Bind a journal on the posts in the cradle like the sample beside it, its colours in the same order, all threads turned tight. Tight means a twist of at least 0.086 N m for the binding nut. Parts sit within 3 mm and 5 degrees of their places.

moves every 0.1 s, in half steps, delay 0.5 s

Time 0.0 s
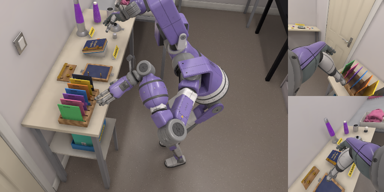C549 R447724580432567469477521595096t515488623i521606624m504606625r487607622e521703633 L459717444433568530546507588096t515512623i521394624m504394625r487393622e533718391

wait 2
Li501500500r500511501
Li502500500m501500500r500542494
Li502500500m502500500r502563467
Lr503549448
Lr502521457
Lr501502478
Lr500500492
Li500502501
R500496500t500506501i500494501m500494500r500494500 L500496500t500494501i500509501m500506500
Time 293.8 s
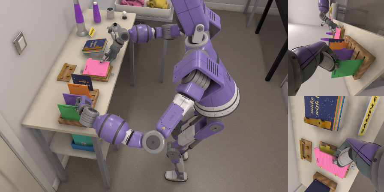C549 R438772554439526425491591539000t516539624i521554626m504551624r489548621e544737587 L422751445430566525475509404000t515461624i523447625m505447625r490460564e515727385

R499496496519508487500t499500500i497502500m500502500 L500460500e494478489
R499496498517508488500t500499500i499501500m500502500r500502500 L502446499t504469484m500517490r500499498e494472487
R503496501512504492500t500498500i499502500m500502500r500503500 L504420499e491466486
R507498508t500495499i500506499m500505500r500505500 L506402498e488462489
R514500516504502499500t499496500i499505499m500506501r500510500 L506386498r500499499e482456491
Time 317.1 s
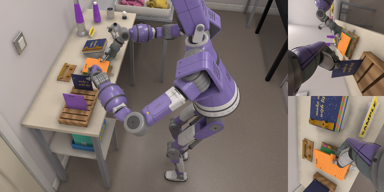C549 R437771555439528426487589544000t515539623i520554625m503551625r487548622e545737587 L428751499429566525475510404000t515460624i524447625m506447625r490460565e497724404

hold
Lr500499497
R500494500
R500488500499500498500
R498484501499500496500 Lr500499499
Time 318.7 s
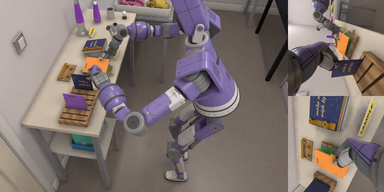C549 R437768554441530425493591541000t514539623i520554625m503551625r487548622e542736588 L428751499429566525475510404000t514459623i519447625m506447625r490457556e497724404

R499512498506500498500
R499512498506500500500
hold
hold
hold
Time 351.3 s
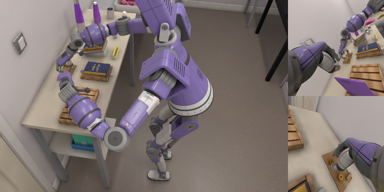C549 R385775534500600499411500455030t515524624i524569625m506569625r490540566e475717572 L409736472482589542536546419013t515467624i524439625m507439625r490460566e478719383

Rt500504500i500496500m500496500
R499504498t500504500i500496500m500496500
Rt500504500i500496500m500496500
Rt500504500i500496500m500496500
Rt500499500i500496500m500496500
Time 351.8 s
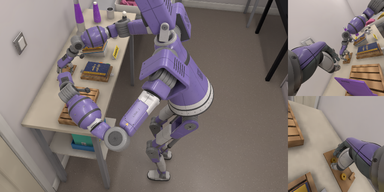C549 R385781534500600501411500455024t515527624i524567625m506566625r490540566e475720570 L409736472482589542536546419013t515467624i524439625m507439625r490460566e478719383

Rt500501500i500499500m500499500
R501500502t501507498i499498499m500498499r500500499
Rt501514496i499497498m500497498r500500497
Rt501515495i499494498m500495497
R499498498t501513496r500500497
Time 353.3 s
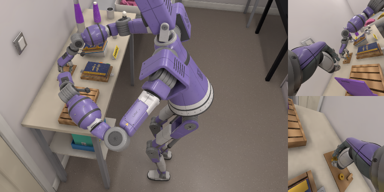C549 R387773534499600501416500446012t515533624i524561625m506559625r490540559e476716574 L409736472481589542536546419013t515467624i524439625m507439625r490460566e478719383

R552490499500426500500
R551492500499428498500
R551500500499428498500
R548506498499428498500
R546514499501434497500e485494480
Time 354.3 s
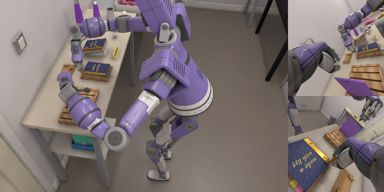C549 R413767534499600500529500404012t515533624i524561625m506559625r490542556e474714572 L409736472482589542536546419013t515467624i524439625m507439625r490460566e478719383

hold
hold
R499504503
R499508503
R499510503498500501500
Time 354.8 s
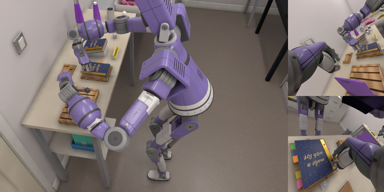C549 R419769534500600500551500414012t515533624i524561625m506559625r490542556e472714570 L410736472481589542536546419013t515467624i524439625m507439625r490460566e478719383

R498508501t500512496r500501500
R500506500
R500506500500508500500
R501506502502548499500
R501504502502592499500
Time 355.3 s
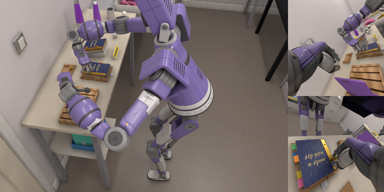C549 R418770534500600500551500414012t515533624i524561625m506559625r490542556e472714569 L410736472482589542536546419013t515467624i524439625m507439625r490460566e478719383

R501500502501616502500e586518595
R501500502499620503500
R501500502498612501500
R500500500498602501500
R500500500498598501500
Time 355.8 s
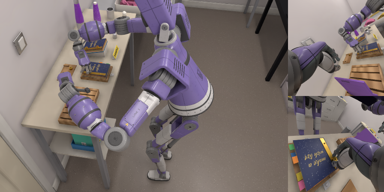C549 R418772534500600501531501405012t514533624i524561625m506560625r490543556e479717577 L409736471482589542536546419013t515467624i524439625m507439625r490460566e478719383

R500500500498594501500
R500502500498596501500e519528500
R500502500500600500500
R500500500500610500500
R498500501501614502500t502511497i498492497m500494497
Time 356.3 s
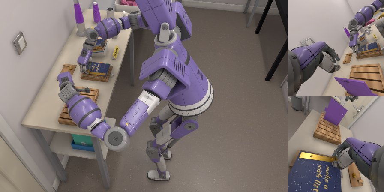C549 R418772534500600501437501422012t514533624i524561625m506560625r490543556e495718593 L410736472482589542536546419013t515467624i524439625m507439625r490460566e478719383

R498500501501620502500
R498500501502622499500e445542409
R498500501501618497500
R500500500502584499500
R502500499502534499500t502514496i499494498m500496498
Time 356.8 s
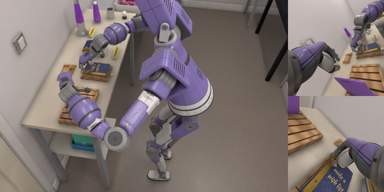C549 R418772534500600499401500512012t514533624i524561625m506559625r490543556e495728587 L410736472482589542536546419013t515467624i524439625m507439625r490460566e478719383

hold
hold
R500500500502504499500t502511497
R500500500502508499500t501504499i500497499m500498499
Rt500499500i500501500m500501500
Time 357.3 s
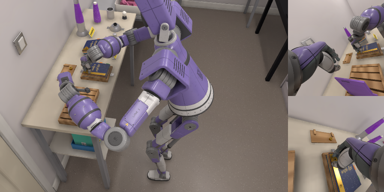C549 R418772534499600499439500580013t514532624i523560625m506559624r490543556e485736568 L409736471482589542536546419013t515467624i524439625m507439625r490460566e478719383

R501500502500494500500t500499500
R501500502500452500500t500499500i500502500m500502500e520486546
R500500500499408498500t500498500i500502500m500502500
R500500500499384498500t500497500i500503500m500503500
R500500500498376501500e553454592
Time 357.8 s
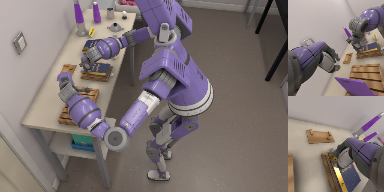C549 R418772534499600500443499582014t515532624i524561625m506559624r490543556e485736567 L409736472481589542536546419013t515467624i524439625m507439625r490460566e478719383

R502500499498378501500m500503500r500500501
R502498499498382501500i500501500m500503500r500499505
R500498500498394501500i500501500r500497506e510444541
R497496503496402501500r500498507
R497496503498408501500m500501501r500499505
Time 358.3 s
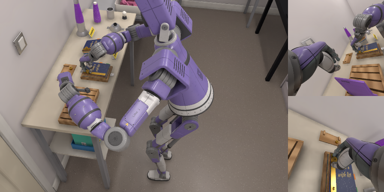C549 R418772534500600501405500530021t514528624i524564625m506563625r490543556e494729585 L410736472482589542536546419013t515467624i524439625m507439625r490460566e478719383

R498498501498412501500i500501500
R497496499498412501500r500500502
R499498498500402500500
R499498498500390500500
R499500498500382500500t501505500i500496500m500495500
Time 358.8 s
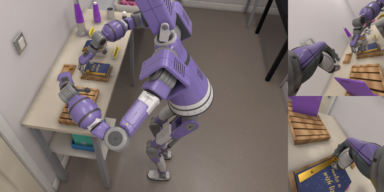C549 R418772534500600501421500438024t514527624i524566625m506566625r490540563e496718594 L410736472481589542536546419013t515467624i524439625m507439625r490460566e478719383

R499500498500376500500
R499498498500402500500i500496500m500494500
R500498500500450500500i500496500m500494500
R503500501502486499500t499499500i500496500m500494500
Ri500496500m500499499
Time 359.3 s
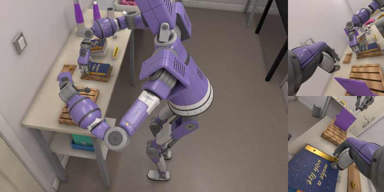C549 R418772534500600500498500400024t515527624i524567625m506567626r490540566e481717581 L410736472481589542536546419013t515467624i524439625m507439625r490460566e478719383

R501500502t500504499i499500500m500498499
R499502503502526499500t501511497i500499499m500496498r500500499
R499502503502572499500t502515496i499496498m500493497r500500497e549512570
R501502502500606500500i499495498m500492497
R503500501498620501500t501514496i499493498m500491496r500500497
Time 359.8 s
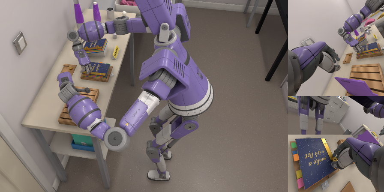C549 R418771534500600499551499414016t515529625i524560625m506559626r490540566e472714569 L410736472481589542536546419013t515467624i524439625m507439625r490460566e478719383

R503500501498616501500r500500497
R503500501498606501500e562492557
R502500499498596501500r500500497
R502500499498592501500e536506524
R502502499498590501500r500501497
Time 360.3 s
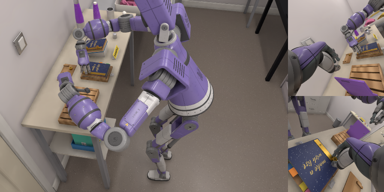C549 R418772534500600501489501401013t515532624i524561625m506560626r490540563e485717585 L410736472482589542536546419013t515467624i524439625m507439625r490460566e478719383

R502502499500594500500
R500500500500600500500
R499500498501610502500r500501499
R499500498501618502500
R499500498501622502500
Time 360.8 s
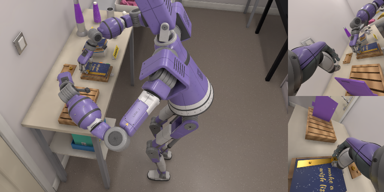C549 R418772534500600500421500439013t515532624i524561625m506559626r490540559e496718594 L410736472482589542536546419013t515467624i524439625m507439625r490460566e478719383

R497500499502622499500t502514496m499492497r500501499e445540407
R499500498502610499500t501510497i499496499m500495498
R499500498503572501500t500503499i500499499m500499499
R500500500503532501500t500499500i500501500m500501500r500499501
R500500500i500502500m500501500
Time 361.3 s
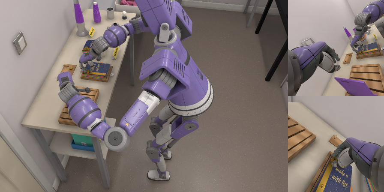C549 R418772534500600499405500530013t515532624i524560625m506559625r490542557e491730582 L410736472481589542536546419013t515467624i524439625m507439625r490460566e478719383

R500500500500492500500t500499500i500502500m500502500
R500500500500446500500t500498500i500503500m500502500
R500502500500404500500t500496499i500504500m500506499r500500502e541470583
R501500502500384500500t500497500r500499505
R503500501500378500500t500499500m500504500r500499505
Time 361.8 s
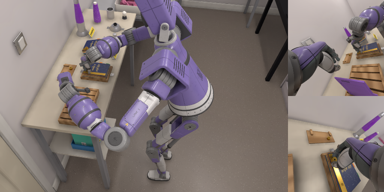C549 R418772534499600500443500582016t515530624i524561625m506560626r490542556e484734569 L409736472482589542536546419013t515467624i524439625m507439625r490460566e478719383

R502500499500378500500i500501500r500499505
R501498497498384501500r500499504e525444555
R498498501498394501500
R499498503498406501500r500500502
R498498501498410501500
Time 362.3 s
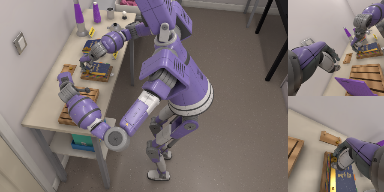C549 R418772534500600500404500528025t515526624i524566625m506566625r490541560e494727586 L410736472481589542536546419013t515467624i524439625m507439625r490460566e478719383

R498498501498412501500
R497498499498410501500
R498500501500404500500
R498498501500390500500
R499498498500380500500t500505500i500496500m500495500
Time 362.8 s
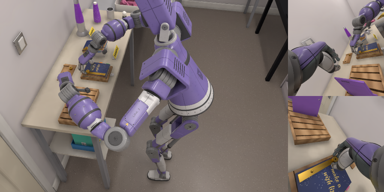C549 R419772534500600501421501438025t515527624i524566625m506567625r490540566e495716594 L410736472482589542536546419013t515467624i524439625m507439625r490460566e478719383

R501498496500378500500e411478401
R501498497500402500500i500496500m500495500
R500498500502452499500t500504500i500496500m500495500
R503502501502486499500t500499500i500496500m500495500
Rt500499500i500496501m500499500
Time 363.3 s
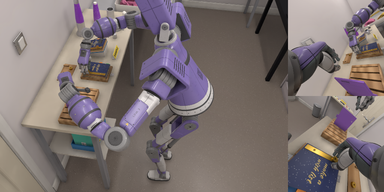C549 R418772535499600500498500400025t515527624i524566625m506567625r490540566e481716581 L410736472481589542536546419013t515467624i524439625m507439625r490460566e478719383

Ri500495500
R499502503502526499500t500502500i500498500m500498499
R499502503502572499500t501508498i499498498m500495498r500500499
R499502503500608500500t501513497i498495498m500493498r500500497e575516595
R501500504500620500500t501515495i498493497m499491496
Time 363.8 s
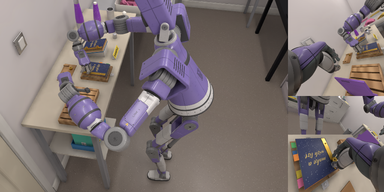C549 R418771534499600499551500414016t515529625i524560625m506560626r490540566e472713570 L410736472481589542536546419013t515467624i524439625m507439625r490460566e478719383

R501500502498614501500t501513496m499490496r500500497
R500498500498602501500i498492497r500500497
R500498500498594501500
R501500502499592503500r500500497
R501500502499592503500
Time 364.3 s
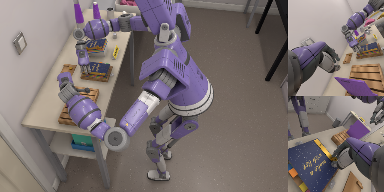C549 R418772534500600501499501400013t515532624i524559625m507560626r490540564e485716585 L410736472482589542536546419013t515467624i524439625m507439625r490460566e478719383

R501500502498590501500r500501497
R501500502500600500500
R500500500500606500500
R500498500501614502500r500501499
R500498500501618502500
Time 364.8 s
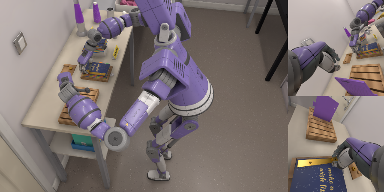C549 R418772534500600500418500443012t514532624i524559625m506560626r490540559e496716594 L409736472482589542536546419013t515467624i524439625m507439625r490460566e478719383

R498498501501622502500
R498498501502616499500t501510497i499494498m500493497r500501499e447534406
R500498500502580499500t500504499i500498499m500498499
R500498500503540501500t500501500i500501500m500501500r500499500
Rt500499500i500502500m500502500r500499501
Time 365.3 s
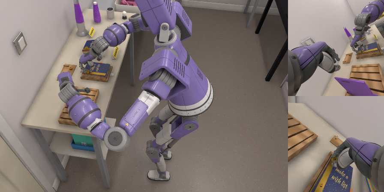C549 R418772534500600499407500536012t515532624i524559625m506559626r490542557e491727584 L410736472482589542536546419013t515467624i524439625m507439625r490460566e478719383

R501498502500498500500t501499500i500503500m500502500
R500500500500456500500t501498500i500503500m500503500
R500500500500410500500t500496500i500506500m500506500r500500501e539474577
R503502501500384500500t500496500r500499505
R501500502500378500500t500498500r500499505
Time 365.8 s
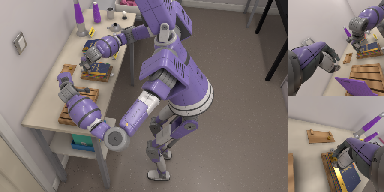C549 R418772534500600500443500582014t514530624i524559625m506560626r490542556e483732570 L409736472482589542536546419013t515467624i524439625m507439625r490460566e478719383

R502500499500378500500t500501500r500499506e546450573
R501498497498382501500r500499504
R500498500497394499500r500500503e514444540
R499498503498404501500r500500502
R496496501496410501500
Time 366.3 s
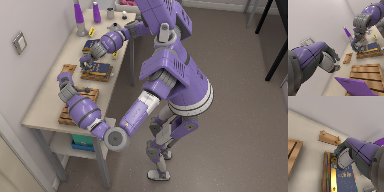C549 R418772534500600500405500533025t515526624i524566625m506566626r490541560e492726586 L410736472482589542536546419013t515467624i524439625m507439625r490460566e478719383

R497498499496412501500
R497498499498412501500
R500500500500408500500
R500500500500400500500
R499500498500390500500t500504500i500497500m500496499
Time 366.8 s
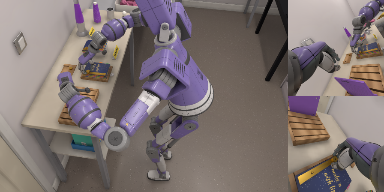C549 R419772534500600501420501441025t515527624i524566625m506567626r490540566e495714595 L410736472481589542536546419013t515467624i524439625m507439625r490460566e478719383

R499498498500382500500t500505500i500496500m500494499
R499498498500388500500t500505500i500496500
R499498498500432500500t500505500i500496500m500496500
Rt500500499i500496500m500496500
Rt500500499i499500500m500496500
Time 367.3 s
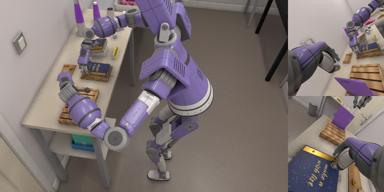C549 R418772534500600500491500400024t515527624i524566625m506567626r490540566e482715583 L410736472481589542536546419013t515467624i524439625m507439625r490460566e478719383

R501500502502500499500t500502499i499499500m500501500
R501500502t501508499i499497499m500499499r500500499
R501502502502510499500t501511498i499495499m500497498r500500497e507496514
R501502502500552500500t501508499
R501502502501596502500t501509498m500496499r500500497
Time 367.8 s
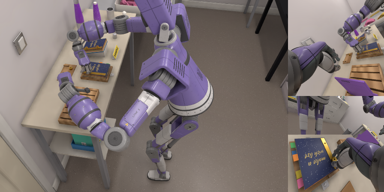C549 R418772534500600499551499414015t515531624i524561626m506559625r490540566e472713570 L409736472481589542536546419013t515467624i524439625m507439625r490460566e478719383

R501502502500616500500t501510497i499494498m500495498r500500497e584510596
R501502502500616500500t501511497i499493498
R500502500498610501500t502512496m500493497r500500497
R502502499496596501500t502513496i499492497
R502502499498590501500r500501497
